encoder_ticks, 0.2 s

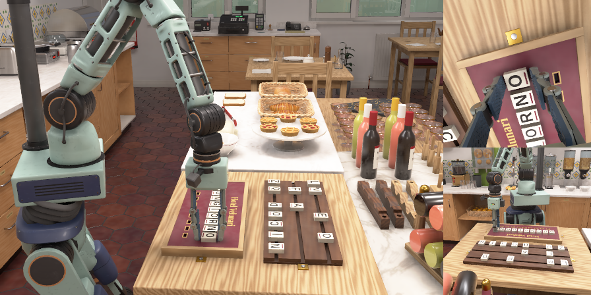R joints 18 31 -24 124 25 30 47, 339 -249 36, 0 -1 -100, -95 31 0, 44. Torso joints 403. Base. Camera 131 -1329 629, 21 92 -33, 97 -22 -1
2248,2398,1769,3456,2329,2387,2585,44,403,0,0,2048

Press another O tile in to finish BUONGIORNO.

2248,2398,1769,3456,2329,2387,2585,47,403,0,0,2048
